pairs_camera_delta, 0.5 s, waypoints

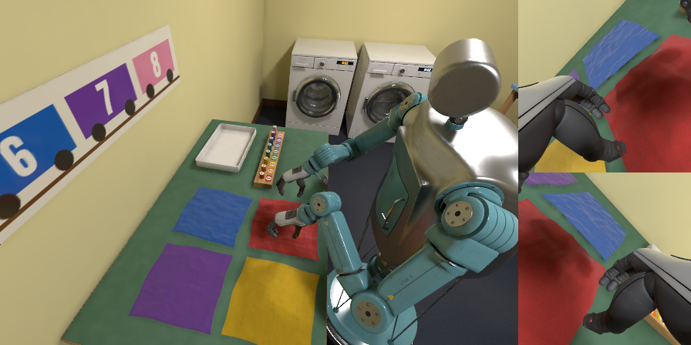R 127 83 1035, 0 75 66, -98 -13 15, 50, tips 15 14 125, 21 79 126, 4 79 125. L 89 211 887, 0 75 66, 98 13 -14, 50, tips 15 -14 124, 21 -79 125, 4 -79 125. Base. Camera 818, 1 -75 -66

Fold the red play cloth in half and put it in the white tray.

R: position x=+0 y=+41 z=+26 rotation rx=+0.1 ry=-0.1 rz=+0.0 grip=-1 thumb thumb_x=+0 thumb_y=+0 thumb_z=+0 index index_x=+0 index_y=+0 index_z=+0 middle middle_x=+0 middle_y=+0 middle_z=+1 | L: position x=-1 y=+41 z=+25 rotation rx=+0.1 ry=+0.3 rz=+0.5 grip=+1 thumb thumb_x=+0 thumb_y=+0 thumb_z=+0 index index_x=+0 index_y=+1 index_z=+0 middle middle_x=+0 middle_y=+0 middle_z=+0 | base forward=+0 left=-1 turn_left=+0.0
